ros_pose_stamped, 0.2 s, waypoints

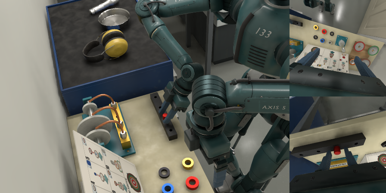R 399 -59 44, 53 -2 -85, 4 100 -1, 40. L 442 345 339, 0 0 -100, 0 100 0, 110. Base. Camera 653 725 997, -16 -68 -71, -94 33 -10
right_pose: {position: {x: 0.3988, y: -0.0590, z: 0.0442}, orientation: {x: 0.017, y: 0.962, z: -0.007, w: 0.274}}
right_gripper: {position: 0.0403}
left_pose: {position: {x: 0.4415, y: 0.3445, z: 0.3388}, orientation: {x: 0.000, y: 1.000, z: 0.000, w: 0.000}}
left_gripper: {position: 0.1100}
base: {forward: 0.0000, left: 0.0000, turn_left: 0.000}

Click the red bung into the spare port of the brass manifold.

right_pose: {position: {x: 0.3998, y: -0.0585, z: 0.0438}, orientation: {x: 0.022, y: 0.962, z: -0.004, w: 0.273}}
right_gripper: {position: 0.0003}
left_pose: {position: {x: 0.4415, y: 0.3444, z: 0.3388}, orientation: {x: 0.000, y: 1.000, z: 0.000, w: 0.000}}
base: {forward: 0.0005, left: 0.0003, turn_left: 0.000}
